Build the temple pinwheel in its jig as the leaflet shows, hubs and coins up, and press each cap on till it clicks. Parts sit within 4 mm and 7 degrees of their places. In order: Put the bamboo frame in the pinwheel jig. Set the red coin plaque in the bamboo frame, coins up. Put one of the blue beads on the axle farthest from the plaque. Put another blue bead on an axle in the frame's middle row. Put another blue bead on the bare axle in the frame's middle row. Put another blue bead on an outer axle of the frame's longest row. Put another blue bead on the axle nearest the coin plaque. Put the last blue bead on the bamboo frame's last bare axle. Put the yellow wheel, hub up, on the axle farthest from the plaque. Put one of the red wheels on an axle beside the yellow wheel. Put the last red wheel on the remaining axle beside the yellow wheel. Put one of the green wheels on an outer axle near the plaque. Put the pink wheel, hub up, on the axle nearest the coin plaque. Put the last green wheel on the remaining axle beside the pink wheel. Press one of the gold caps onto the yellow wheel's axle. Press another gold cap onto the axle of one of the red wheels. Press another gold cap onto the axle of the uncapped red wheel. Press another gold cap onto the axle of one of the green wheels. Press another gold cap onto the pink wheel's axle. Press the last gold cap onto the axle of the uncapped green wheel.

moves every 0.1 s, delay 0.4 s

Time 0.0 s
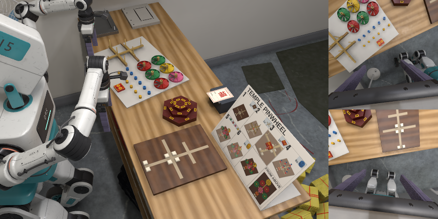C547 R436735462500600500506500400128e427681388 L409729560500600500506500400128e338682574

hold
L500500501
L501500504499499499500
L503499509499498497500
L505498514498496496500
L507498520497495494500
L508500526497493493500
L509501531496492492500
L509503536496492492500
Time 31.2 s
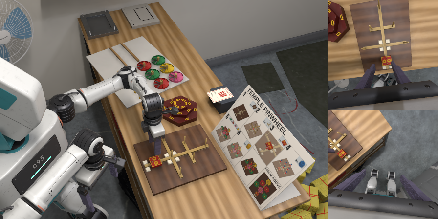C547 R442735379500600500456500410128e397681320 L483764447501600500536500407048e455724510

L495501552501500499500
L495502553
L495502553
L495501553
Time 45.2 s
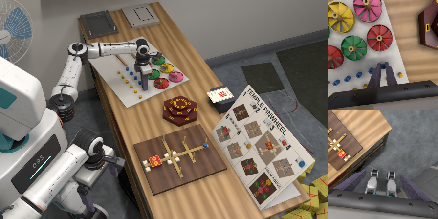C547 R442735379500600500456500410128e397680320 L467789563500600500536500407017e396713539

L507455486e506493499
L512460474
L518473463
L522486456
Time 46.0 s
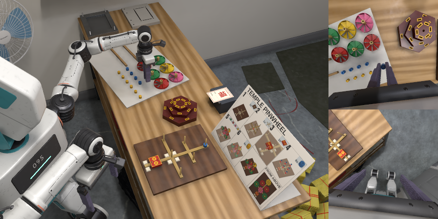C547 R442735379500600500456500410128e397680320 L473764550500600500537500407017e399710538

L524500452
L524501452
L524501452
L525500452
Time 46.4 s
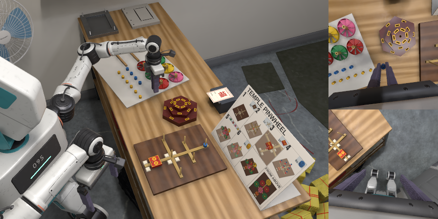C547 R442735379500600500456500410128e397680320 L483763529500600500536500407017e409712537

L525500452
L524500452
L524500452
L524500452
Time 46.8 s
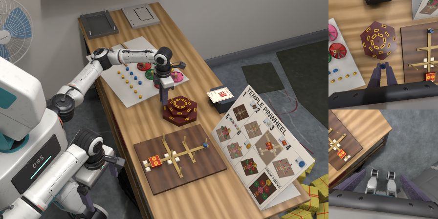C547 R442735379500600500456500410128e397680320 L494763508500600500536500407017e424716533

L524500452e535507468
L524500452e533501466
L525500452e529495466
L524500452500501499500e527490465
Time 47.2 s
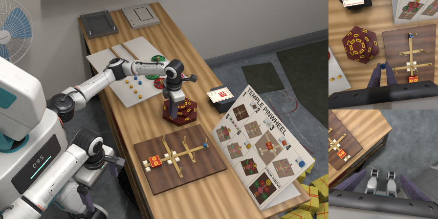C547 R442735379500600500456500410128e397680320 L504763487500600500537500407017e442723523

L523500455e524490464
L521502459500500499500
L517508466
L513513473
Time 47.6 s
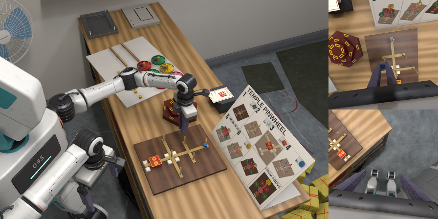C547 R442735379500600500456500410128e397680320 L515763465499600500536500407017e456724507

L509515483
L505515491
L502510497
hold
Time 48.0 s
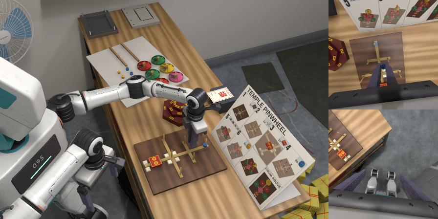C547 R442735379500600500456500410128e397680320 L523765449499600500536501407017e465721491

hold
hold
L500502500
L500505500
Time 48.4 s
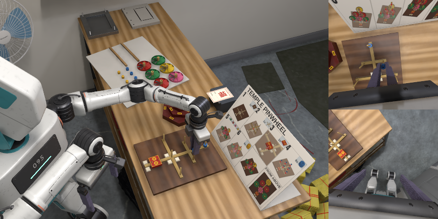C547 R442735379500600500456500410128e397680320 L525770445500600500536500407017e467723487

L500507500
L500508500
L500512500
L500517500
L500522500
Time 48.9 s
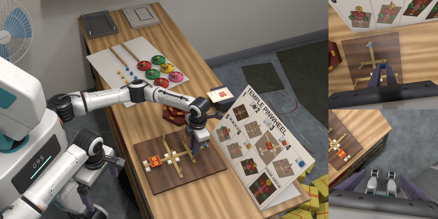C547 R442735379500600500456500410128e397680320 L525771445500600500536500407017e467724488

L500522500
L500518500
L500512500500500500513
L500506500
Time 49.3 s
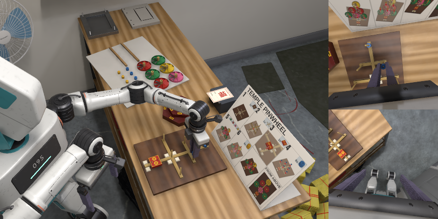C547 R442735379500600500456500410128e397680320 L525777445500600500536500407017e466726488

L500502500
hold
hold
hold
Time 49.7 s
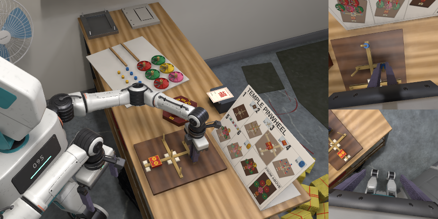C547 R442735379500600500456500410128e397680320 L525784445500600500536500407017e466729489

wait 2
L500492500
L500481500
L500465499
L499455502500500500503
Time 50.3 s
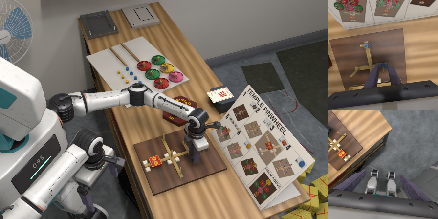C547 R442735379500600500456500410128e397680320 L525785445500600500536500407030e466730489

L494458511e498481507
L488470523e493483521
Re499499500 L482485536e484489534
L477496545e478497542
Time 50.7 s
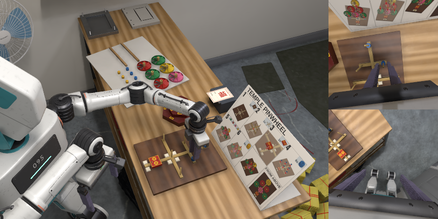C547 R442735379500600500456500410128e397680320 L525774445500600500536500407030e466727488

L475500549
L475501550
L475502549
L475501549
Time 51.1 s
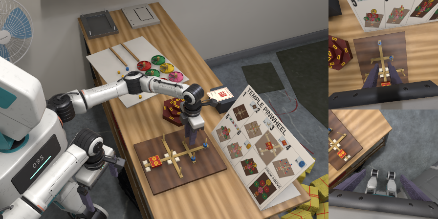C547 R442735379500600500456500410128e397680320 L519763457501600500536500407033e463720497

L474501549
L474501550
L475501549
L475501549
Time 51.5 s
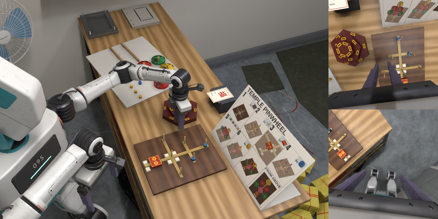C547 R442735379500600500456500410128e397680320 L508764478501600500536500407033e450721515

L475501549
L474501550
L474501549
L475501549
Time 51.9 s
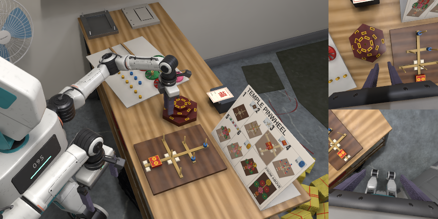C547 R442735379500600500456500410128e397680320 L497764500501600500536500407033e433719528

L475501549e468500508
L475501549
L475502550
L475502550e475492502
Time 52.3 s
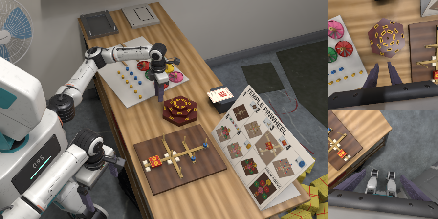C547 R442735379500600500456500410128e397680320 L486764522500600500536500407033e417717536

L475503549e478492501
L475504548e484498501
L478509544
L480515539
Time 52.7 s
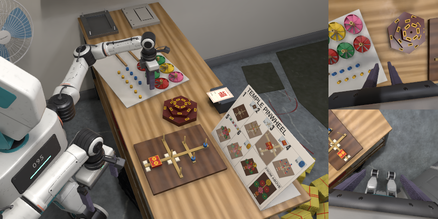C547 R442735379500600500456500410128e397680320 L475765544500600500536500407033e404716539

L483523532
L487530525
L493528515
L497520506
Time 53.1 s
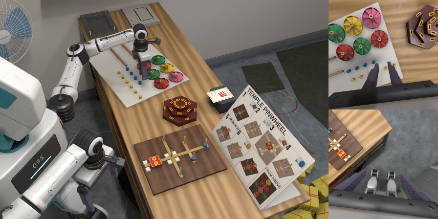C547 R442735379500600500456500410128e397680320 L465768564500600500536500407033e396715539

L499511501
hold
hold
L501499500
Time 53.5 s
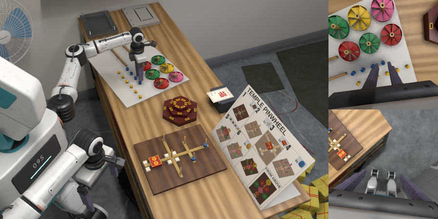C547 R442735379500600500456500410128e397680320 L460780573500600500536500407033e394716539

L501500500
L500503500
L500507500
L500512500
L500515499
L500513499
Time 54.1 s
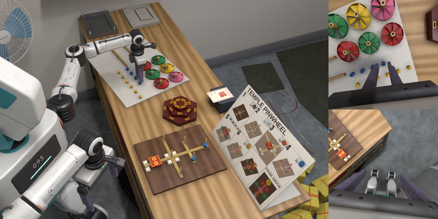C547 R442735379500600500456500410128e397680320 L460781573500600500536500407033e393717539

L500509500
L500505501
hold
hold
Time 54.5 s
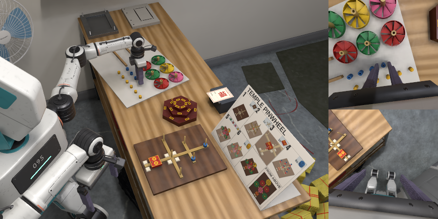C547 R442735379500600500456500410128e397680320 L460786573500600500536500407033e393718539

L500500500500500500467
hold
hold
hold
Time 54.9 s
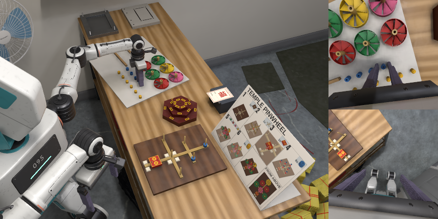C547 R442735379500600500456500410128e397680320 L460789573500600500536500407033e393718539

hold
hold
hold
hold
L500492500
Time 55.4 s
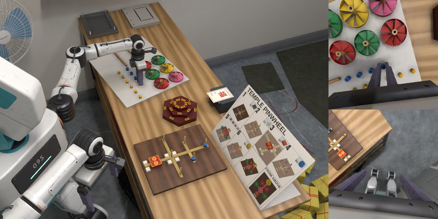C547 R442735379500600500456500410128e397680320 L460789573500600500536500407016e393718539

L500482499
L500468498
L502457496
L507455486
L514461475
L520473464
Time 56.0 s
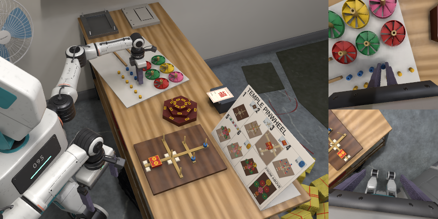C547 R442735379500600500456500410128e397680320 L460785573500600500536500407016e393717539

L523486456e512493499
L525495452e515495499
L526499452
L526500452
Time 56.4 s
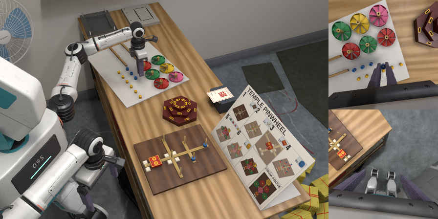C547 R442735379500600500456500410128e397680320 L463767567500600501536501407016e395713539

L526500453
L526500453
L526501452
L526500452
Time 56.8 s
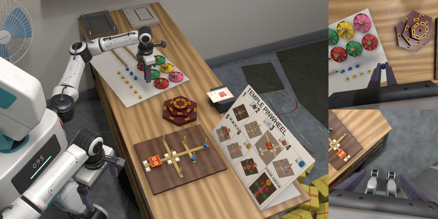C547 R442735379500600500456500410128e397680320 L474763547500600501536501407016e401711538

L526500453
L525500453
L525500453
L526500453
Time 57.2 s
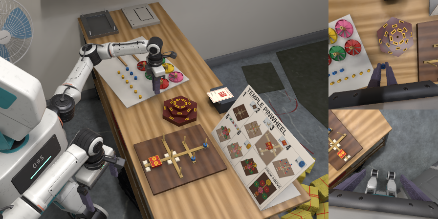C547 R442735379500600500456500410128e397680320 L485763526500600501536501407016e413713536

L526500453
L526500453e538509475
L525500453e536505472
L524501455
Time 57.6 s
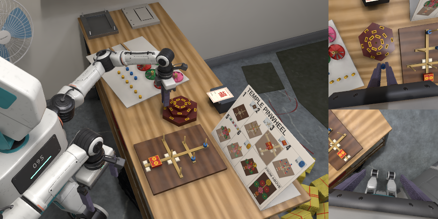C547 R442735379500600500456500410128e397680320 L496763506500600501536501407016e429718531

L523503459
L519507466
L514512473
L509515483
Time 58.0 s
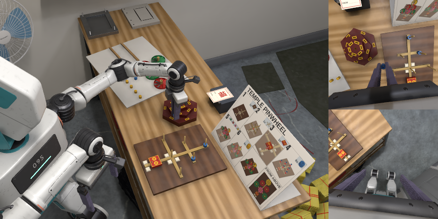C547 R442735379500600500456500410128e397680320 L507763485499600500536501407016e446722519

L505515492
L502510497
hold
hold
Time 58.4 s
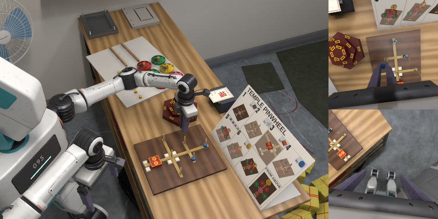C547 R442735379500600500456500410128e397680320 L515766469499600500536501407016e456725507

hold
L499502500
L498505500
L499507500
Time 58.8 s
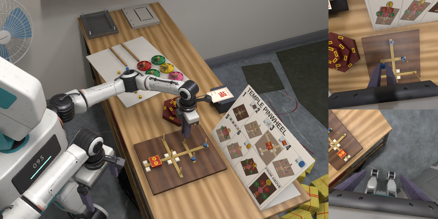C547 R442735379500600500456500410128e397680320 L516770467500600500536500407016e457726506

L500508500
L500512500
L500517500
L500522500
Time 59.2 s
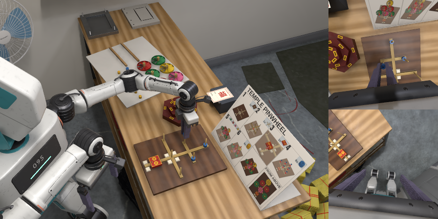C547 R442735379500600500456500410128e397680320 L516772467500600500536500407016e457726507

L500523500
L500518500
L500512500500500500514
L500506500
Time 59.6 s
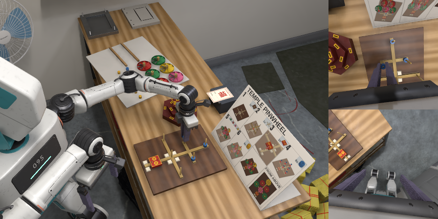C547 R442735379500600500456500410128e397680320 L516778467500600500536500407016e456728507

hold
hold
hold
hold
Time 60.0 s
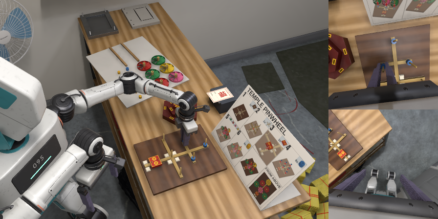C547 R442735379500600500456500410128e397680320 L516785467500600500536500407016e455730508

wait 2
L500492500
L500481500
L500466500
L499456502500500500503
L494458511e498485504
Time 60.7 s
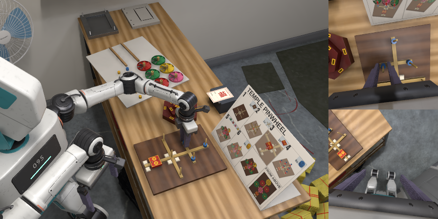C547 R442735379500600500456500410128e397680320 L516785467500600500536500407030e455730508

L487469522
L480484535
L476496544
L474501549
